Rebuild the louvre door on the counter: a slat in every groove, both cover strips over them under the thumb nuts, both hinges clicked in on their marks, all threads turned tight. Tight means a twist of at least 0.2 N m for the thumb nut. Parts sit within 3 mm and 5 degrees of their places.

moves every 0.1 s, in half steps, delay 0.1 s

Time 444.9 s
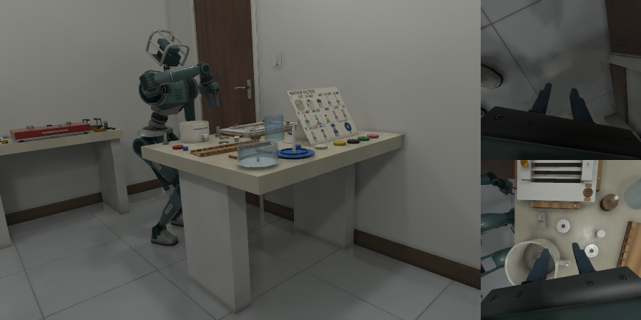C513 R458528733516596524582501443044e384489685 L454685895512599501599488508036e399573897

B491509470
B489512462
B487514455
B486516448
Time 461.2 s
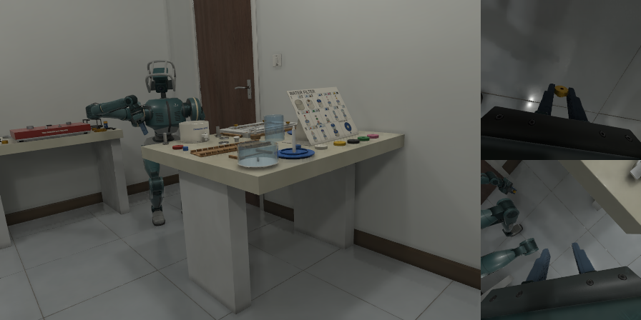C513 R348566766529596505515501401044e263529787 L463720880508599491571488430024e428612925

R500458500e500458500 L500458500e500458500
R500460500e500460500 L500460500e500458497
R500458500e500458500 L500460500e500458497
R500456500e500456500 L500456500e500456500
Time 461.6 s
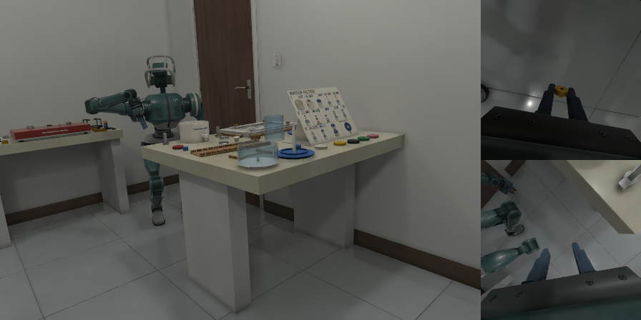C513 R348557766529596505515501401044e263520787 L463711880508599492571488430024e428603925

R500454500e500456500 L500454500e500456503
R500460500e500458500 L500458500e500458500
R500462500e500460500 L500460500e501458499
R500458500e500458500 L500458500e500458500
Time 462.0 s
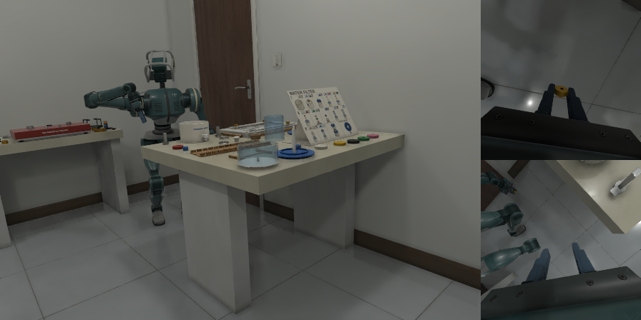C513 R348548766529596505515501401044e263511787 L463702880508599492571488430024e428594926

R500458500e500458500 L500458500e500458500
R500458500e500458500 L500460500e499458499
R500460500e500458500 L500460500e499458499
R500458500e500458500 L500458500e500458500
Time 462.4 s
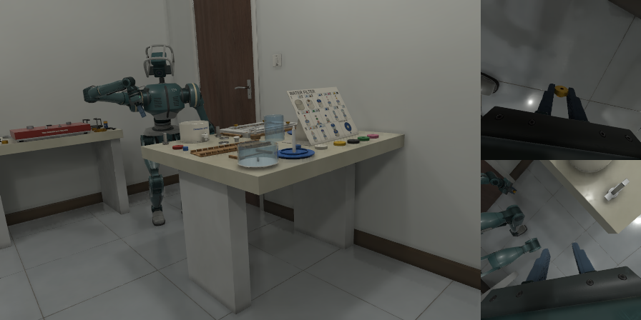C513 R348539766529596505515501401044e263502787 L463694880508599492571488430024e428585925

R500460500e500458500 L500458500e500458500
R500464500e500460500 L500464500e500460494
R500474500e499466501 L500474500e500466489
R500484500e499478501 L499484499e500478492
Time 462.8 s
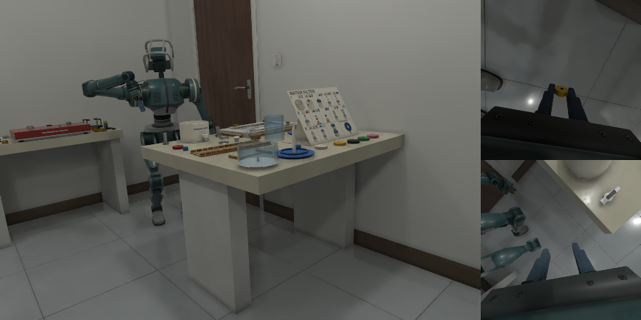C513 R348531766529596505515501401044e263492787 L463685880508599491571488430024e428574924

hold
hold
L500496500
L500488494500496500500
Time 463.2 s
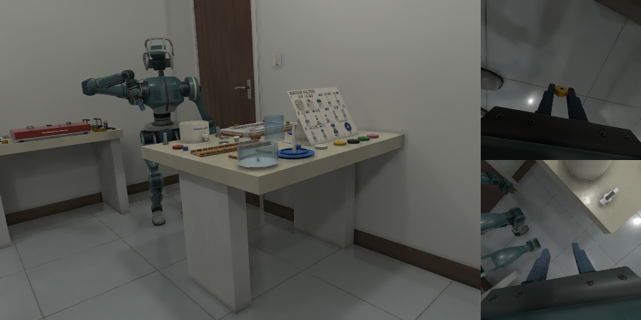C513 R348530766529596505515501401044e262491787 L463685880508599491571488430024e428573924

L497476486501488501500
L492456474500480503500
L489438463500472503500
L488426456501466504500
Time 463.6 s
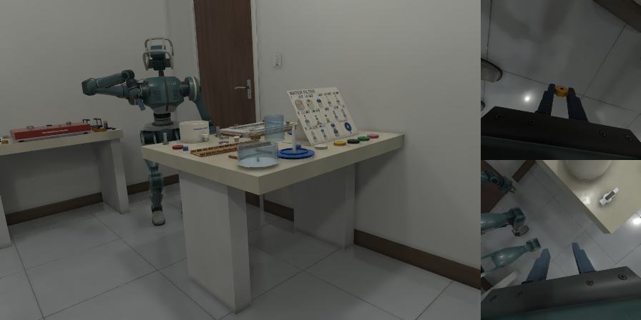C513 R348530766529596505515501401044e262491787 L462678876508599492578489438024e427573926

L486424452501464504500
L488422453501462504500
L486422452501462504500
L488420450501464504500e475512477
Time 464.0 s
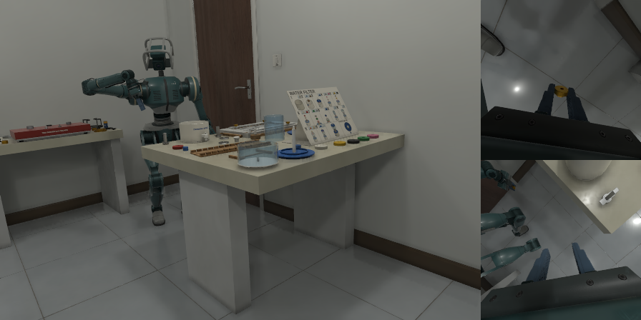C513 R348530766529596505515501401044e262491787 L459662866506600495592492461024e422574927

L486420449501464504500
L485416450501462504500
L484412449501462504500
L482410450501464504500
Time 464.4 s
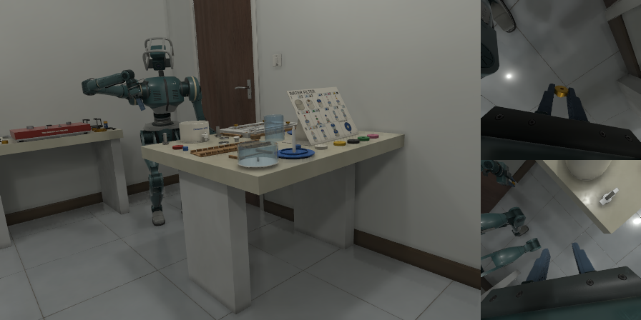C513 R348530766529596505515501401044e262491787 L456644856504600498599495487024e417576921

L482408450501466504500
L481404452501466504500
L482402453501468504500
L479402456500470503500
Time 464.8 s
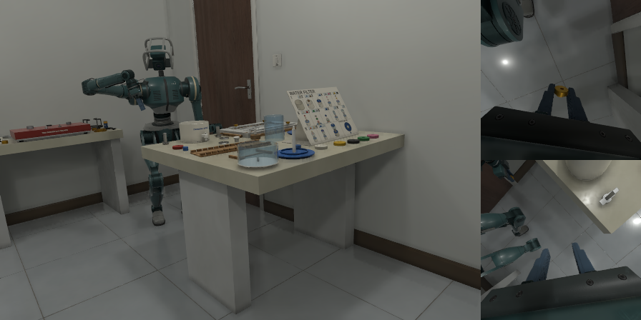C513 R348530766529596505515501401044e262491787 L452625845502600499599499512024e414579912

L481408460500474503500
L485430470500480503500e520500461
L493452476499488501500e574492501
L495466486500492500500e635474538
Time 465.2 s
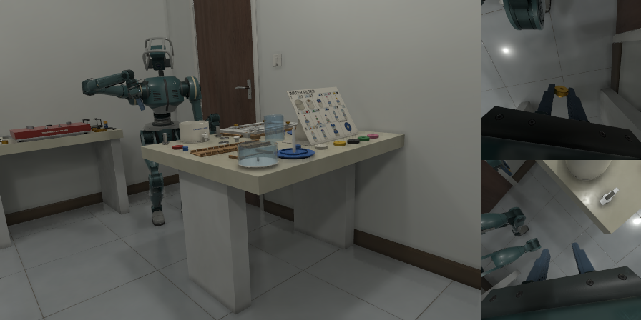C513 R348530766529596505515501401044e262491787 L449607837500600499596500529024e419579901

L493470493501494501500e630466533
L492472494500494503500e589470514
L492470489500492503500e568474498
L487448481499490501500e596454484
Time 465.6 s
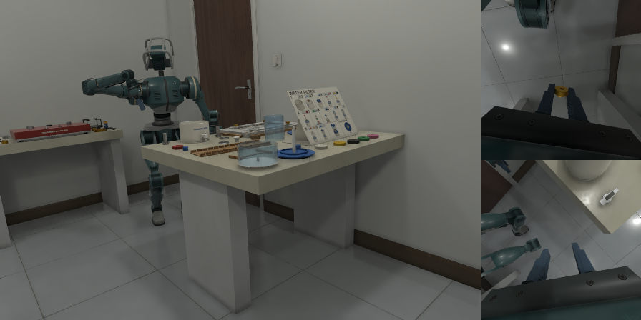C513 R348530766529596505515501401044e262491787 L447601835500600499594501533024e437574905

L482420473500486500500e626428466
L478402471501482501500e628408448
L478398471500480503500e607404438
L478396471500482503500e586404433
